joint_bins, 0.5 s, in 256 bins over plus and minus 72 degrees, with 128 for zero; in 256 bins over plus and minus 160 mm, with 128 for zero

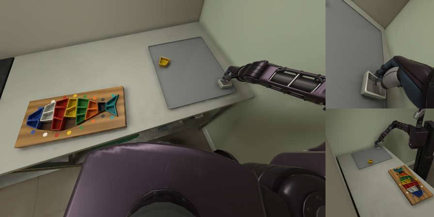R joints 92 66 -116 105 44 -42 66, 526 -292 27, 5 0 -100, 100 -2 5, 1, tips 13 32 105, 20 44 106, 6 46 106, -8 34 55, -18 33 50. Torso joints 662. Base. Camera 110 4 500, 41 5 -91, 11 -99 0

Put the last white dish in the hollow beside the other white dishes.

140 131 128 133 141 120 118 0 129 138 124 127 124 126 128 124 126 128 128 124 129 128 125 129 128 128 128
